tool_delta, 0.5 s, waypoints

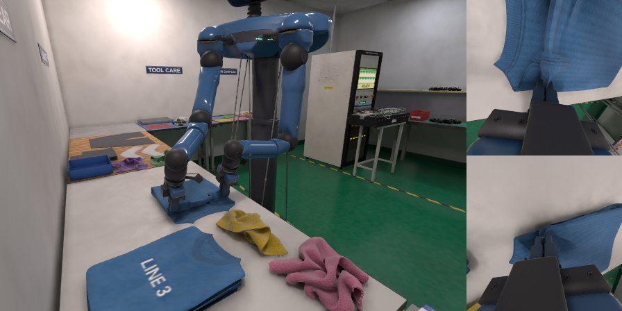R -233 452 809, -19 94 28, -51 -34 79, 8. L -46 452 934, -20 94 28, -51 -35 79, 7. Base. Camera 1278, 0 29 96, 100 1 0

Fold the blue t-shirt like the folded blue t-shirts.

R499497505496499500500 L500496505496499500497 B500500500
